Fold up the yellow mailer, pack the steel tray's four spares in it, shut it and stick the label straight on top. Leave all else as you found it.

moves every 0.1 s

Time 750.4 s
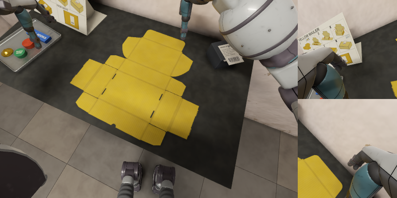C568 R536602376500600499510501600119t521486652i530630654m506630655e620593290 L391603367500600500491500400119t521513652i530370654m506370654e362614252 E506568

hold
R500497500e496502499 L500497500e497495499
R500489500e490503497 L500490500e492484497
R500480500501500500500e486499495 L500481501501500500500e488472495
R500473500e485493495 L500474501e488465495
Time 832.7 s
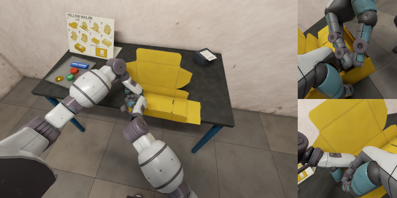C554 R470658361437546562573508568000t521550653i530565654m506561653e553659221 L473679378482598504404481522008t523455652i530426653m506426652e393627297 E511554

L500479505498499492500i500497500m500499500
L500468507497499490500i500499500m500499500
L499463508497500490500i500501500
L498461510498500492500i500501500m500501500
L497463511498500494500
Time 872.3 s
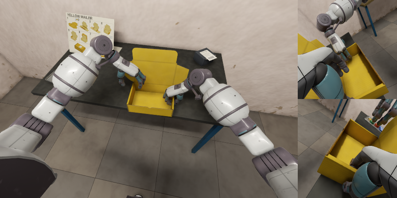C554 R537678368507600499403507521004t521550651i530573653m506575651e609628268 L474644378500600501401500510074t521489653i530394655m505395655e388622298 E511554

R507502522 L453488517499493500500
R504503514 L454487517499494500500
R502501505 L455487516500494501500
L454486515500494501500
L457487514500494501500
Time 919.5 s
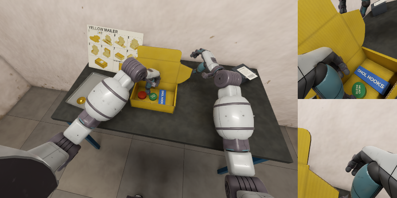C554 R564633409459572556515445582072t521511653i530604655m506605654e585648251 L504655381500600500447501415060t522482653i530402655m506401654e411642286 E511554

L458472506500512500500
L451484510500513500500
L465493508499509500500
L486497503
hold
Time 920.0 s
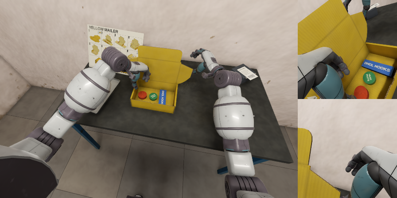C554 R564633409459572556515445582072t521511653i530604655m506605654e585648250 L487646383500600500434500425059t522482653i529402655m506402654e396634288 E511554

hold
hold
hold
L499501501
L499501501
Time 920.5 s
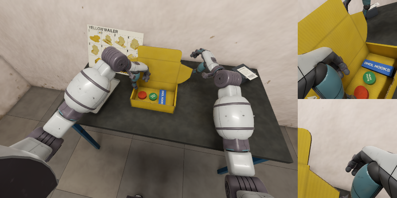C554 R564633409459572556515445582072t521511653i530604655m506605654e585648250 L487647383500600500434500425059t522482653i530402655m506402654e396634289 E511554

hold
hold
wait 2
Lt500501500i500498500m500501500
Lt499507501i498490501m500512496
Lt500519501i496482501m501535474
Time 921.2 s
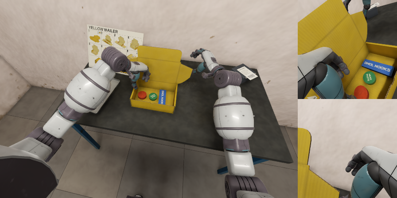C554 R564633409459572556515445582072t521511653i530604655m506605654e585648250 L487647383500600500434500425061t521484654i529399655m506405653e396634289 E511554

Lt500523500i493473498m502541451
Lt501523498i494481498m502527452
Lt500515497i496487497m501511469
Lm501501486
Lm500502492
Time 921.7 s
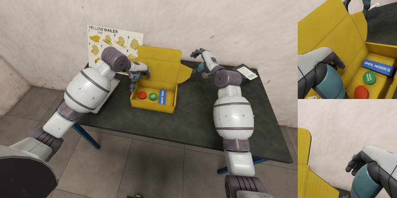C554 R564633409459572556515445582072t521511653i530604655m506605654e585648250 L487647383500600500434500425082t522512652i522372653m508445599e396634289 E511554

Lm500500495
hold
hold
hold
L477497505500507500500t500491502i500503501
L454493511500513500500t500487502i500507502
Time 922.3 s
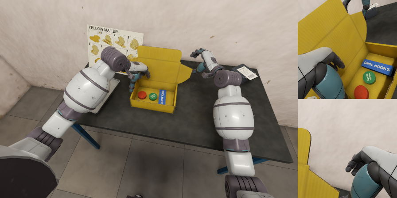C554 R564633409459572556515445582072t521511653i530604655m506605654e584648250 L484646384500600500431500427083t521512652i522371653m508445593e393632289 E511554

L441490514500516500500t500485501i500510501
L442491512500516499500t500488500i500511501
L443492510500516499500t500490500i500510500e467477497
L443494508500517500500t500491500i500510500e472478496
L442497505500517500500t500491497i499510500e474478496
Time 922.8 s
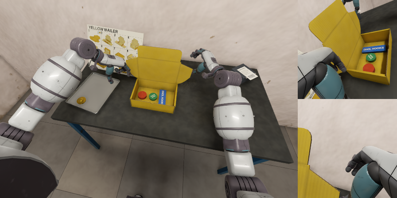C554 R564633409459572556515445582072t521511653i530604655m506605654e585648250 L457642389500600501415501448057t521494653i522386655m508445593e374619287 E511554

L442499502500517500500t501490490i500511495e475478495
L442505496499517501500t500496496i501510490e477482493
L443507493499518501500t500498495i500504496
L443509490499518501500t500499497i500502495
L444511487500518500500t501495496i500501501m500500499
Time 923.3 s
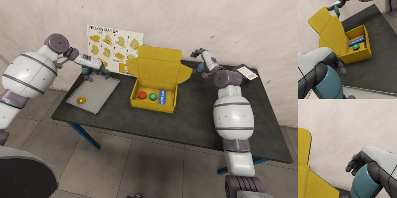C554 R564633409459572556515445582073t521511653i530604655m506605654e585648250 L423644387500600501402500481040t522483646i522400648m508445593e362609283 E511554

L445513485499517500500t500499497i500501498m501500500
L446515485499517501500i500500498
L448517487499517502500
L453523488499515501500
L464532491499512501500m499500500
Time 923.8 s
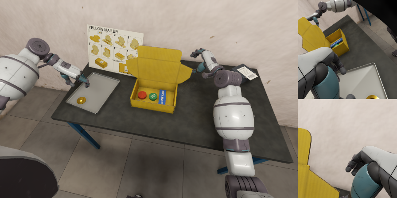C554 R564633409459572556515445582073t521511653i530604655m506605654e585648250 L395652380501600501401501511038t522482643i522402645m509445593e355603279 E511554

L476540493499508501500
L488545496
L497544499500501502500
L501529500
L501510500
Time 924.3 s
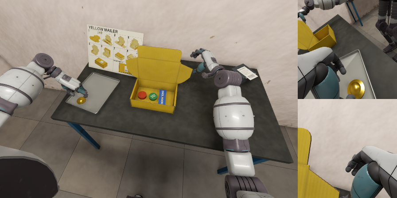C554 R564633409459572556515445582073t521511653i530604655m506605654e585648250 L389671378501600500402501519038t522482643i522402645m508446593e358608279 E511554

hold
hold
hold
hold
hold
L501500500
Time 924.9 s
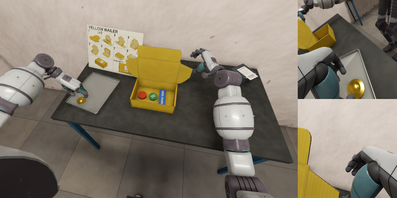C554 R564633409459572556515445582073t521511653i530604655m506605654e585648250 L389672378500600500402500519038t522482643i522402645m508446593e358608278 E511554

hold
hold
hold
L499513498
L498525497500501500500
L499528497
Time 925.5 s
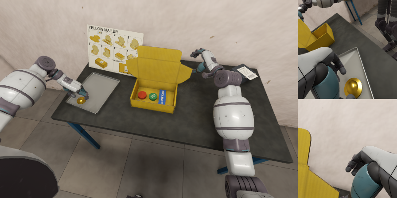C554 R564633409459572556515445582073t521511653i530604655m506605654e585648250 L388677378500600500402500519038t522482643i522402645m508446593e359609278 E511554

L500521499
L500512500
L500508499
hold
Lt500500501
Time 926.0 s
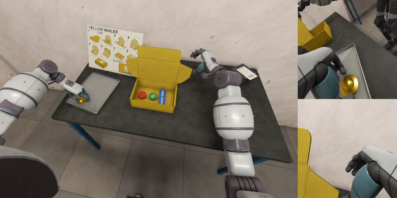C554 R564633409459572556515445582073t521511653i530604655m506605654e585648251 L388681378500600501402500519038t522482643i522401644m508446593e360611279 E511554

Lt501498497i501502497
L500510499t502495492i502505492
L500513500t502495492i502506492
L500511500t502495494i502506494
L500508500t500502503i501506499
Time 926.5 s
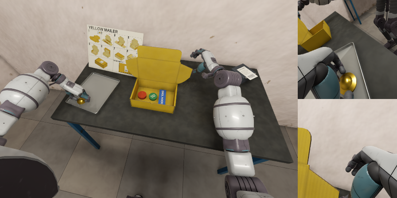C554 R564633409459572556515445582073t521511653i530604655m506605654e585648251 L388683378500600500402500519031t524477635i524406636m508446593e361611279 E511554

Lt500499502i500503500
Lt499498502i500504500m500500497
Lm501500496
Lt500496501
Lm500500497
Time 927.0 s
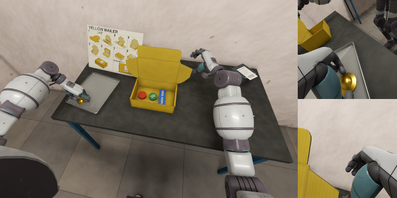C554 R564633409459572556515445582073t521511653i530604655m506605654e585648251 L388684378499600501402499519030t524477635i524407635m509445589e361612279 E511554

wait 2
L500505500
L500503500
hold
L500503499
L500501499
L500499500
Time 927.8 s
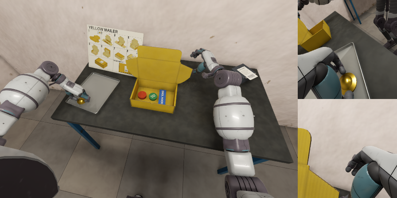C554 R564633409459572556515445582073t521511653i530604655m506605654e585648251 L388683378499600501402499519030t524477636i524407636m508445588e361611279 E511554

L500498500m500500499
L500496500
L499492500t500496499i501504499
L499488500t500496498m500500499
L500491499t500495498i501505499m500500498
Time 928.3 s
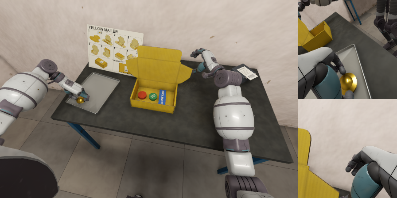C554 R564633409459572556515445582073t521511653i530604655m506605654e585648250 L388681377500600500402500519030t524477637i524408636m508445587e360610278 E511554

Li501505498m500500497
Lt500494498i501506498
Lt500493498m500500498
L500497500
L500480500t500492498i500508498m500499498
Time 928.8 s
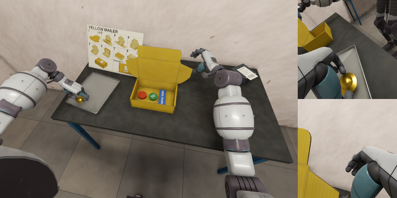C554 R564633409459572556515445582073t521511653i530604655m506605654e585648250 L388679377500600500402500519030t524477636i525408636m508445583e360610278 E511554

L500460500
L500450500t500490497i501509497m500499497
L502450500
L510453503
L520455506
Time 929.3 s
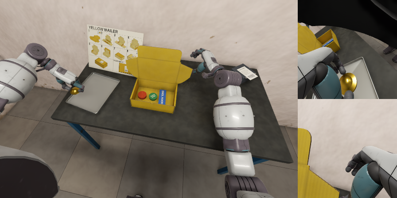C554 R564633409459572556515445582073t521511653i530604655m506605654e585648251 L390655378499600501402499519030t524477636i524408636m508444580e354602278 E511554

L533464509
L543473512m500500499
L550483515499499499500
L553490516
L553494516
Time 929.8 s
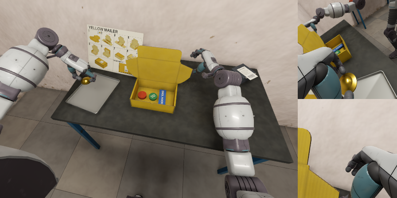C554 R564633409459572556515445582073t521511653i530604655m506605654e585648250 L413642384500600500402500518030t524477636i524408636m508444579e362605289 E511554

L554495515
L555496512
L556498508501499500500
L556500502
L556502497
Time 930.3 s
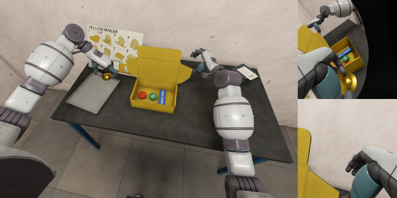C554 R564633409459572556515445582073t521511653i530604655m506605654e585648250 L439641390499600500402499518030t524477636i524408636m508444579e376611300 E511554

L554505491
L554507487500499499500
L552509482
L551509479
L551510478
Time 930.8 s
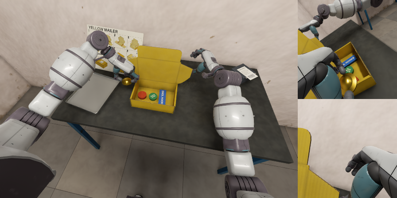C554 R564633409459572556515445582073t521511653i530604655m506605654e585648250 L467644384499600500401499517030t524477636i524408636m508444579e387619302 E511554

L550511478
L549513478500499499500
L546517480
L535527485
L521537490
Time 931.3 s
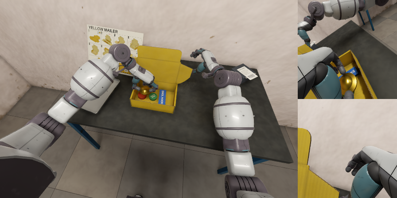C554 R564633409459572556515445582073t521511653i530604655m506605654e585648251 L494653372500600500401500516030t524477636i524408636m508444579e398627300 E511554

L509544495
L502545499
L500545500
L501543500
L501535500
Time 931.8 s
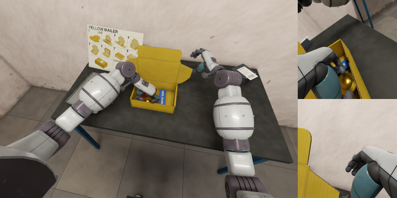C554 R564633409459572556515445582073t521511653i530604655m506605654e585648250 L497677371500600499401500516030t524477636i524408636m508444579e402633294 E511554

L499527500
L499514500
L500505500
hold
hold
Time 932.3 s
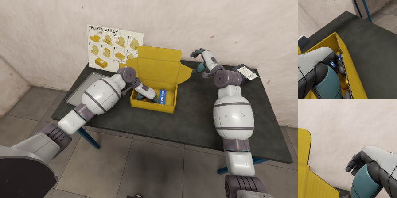C554 R564633409459572556515445582073t521511653i530604655m506605654e585648251 L497684371500600500401500516030t524477635i524407636m508444579e403634293 E511554

L500499500t501493498i501507498
L500497500t500497500i500502500
L500495500t500500501i500500501
L500492500t499501502i499499502
L500484501t499502502i500498502
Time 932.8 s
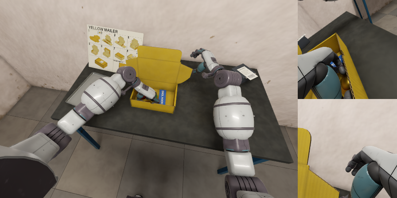C554 R564633409459572556515445582073t521511653i530604655m506605654e585648250 L497682371500600500401500516030t523477636i524407637m508444579e402634293 E511554

L502476503500499501500t497504506i499496506m500501505
L507472509500497502500t498505509i498494510m500502509
L513474514500495503500t497505508m500502509
L518475518500493504500t500503505m500500507
L518476518501493505500t500501501m500499505
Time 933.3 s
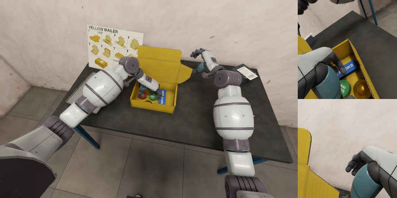C554 R564633409459572556515445582073t521511653i530604655m506605654e585648250 L501669377496600500400496509040t520483646i522400648m508446589e406631300 E511554

L511485512m500499504
L503494504500499501500t501501500
hold
hold
Li500499500
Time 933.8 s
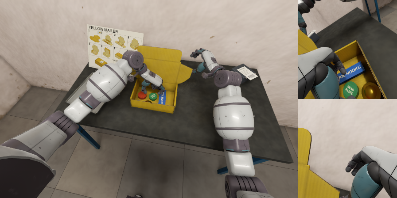C554 R564633409459572556515445582073t521511653i530604655m506605654e585648250 L504665379493600500400493506041t522484647i522400648m508445593e409629304 E511554

Lt500503502i500495503m500500505
Lt501511505i502486506m499496525
Lt498521506i505481507m498470551
Lt500522504i506478503m498442553
Lt498517500i506486500m499431535
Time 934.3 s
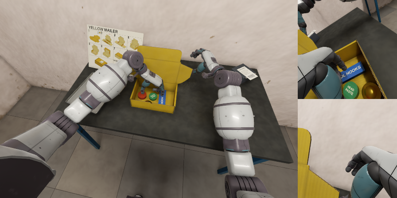C554 R564633409459572556515445582073t521511653i530604655m506605654e585648250 L504665379493600500400493506084t521504653i526378655m506420643e409629304 E511554

Lt503510499i504492499
Lt500505499m500476501
hold
hold
hold
hold
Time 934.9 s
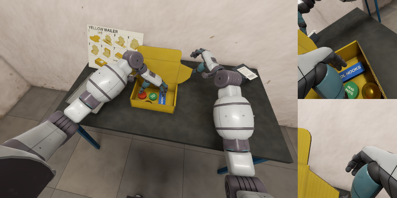C554 R564633409459572556515445582073t521511653i530604655m506605654e585648250 L504665379493600500400493506119t521514652i530370654m506370654e409629304 E511554

L499501501500499501500t500493501i500505501m500503500
L498502502500499502500t500490501i500508501m500506500
L497502503500499503500t500488501i500511501m500509500
L497501503500500503500t500489500i500510500m500510500
L497501502500500503500t500489500i500510500m500511500
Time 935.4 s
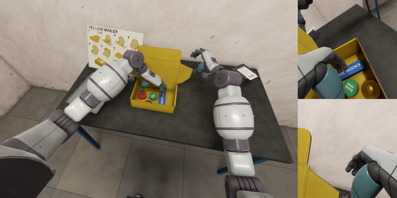C554 R564633409459572556515445582073t521511653i530604655m506605654e585648250 L502666381489599500401489505096t522499653i530384655m506381654e409628305 E511554

L497501502500499503500t500489500i500510500m500511500
L497501502500499503500t500489500i500511500m500511500
L497501502t500488500i500511500m500511500
L496502502500499502500t500488500i500511500m500511500
L496502502500499503500i500510500m500511500
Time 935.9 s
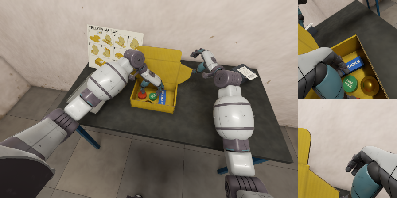C554 R564633409459572556515445582073t521511653i530604655m506605654e585648250 L500667382484599500401484503062t522482653i530401655m506398654e409627306 E511554

L497501503501500503500t500498500i500505500m500505500
L497501503501500503500t500499500i500504500m500505500
L497501502500499503500i500503500m500501500
L497502502500499502500t500488499i500509499m500504500
L499506501t500499500i500500499m499502500
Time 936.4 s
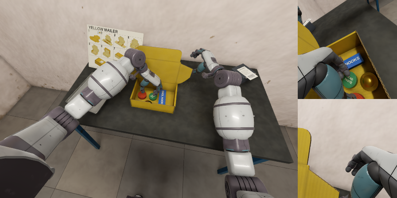C554 R564633409459572556515445582073t521511653i530604655m506605654e585648250 L499667383480598501402480502047t522475653i530410654m506405654e409626307 E511554

L500511500500500501500t500494500i500503500m500503500
L500513500t500504500i500495500m499500500
L500512501
L500512500i500497500m500499500
L500512499
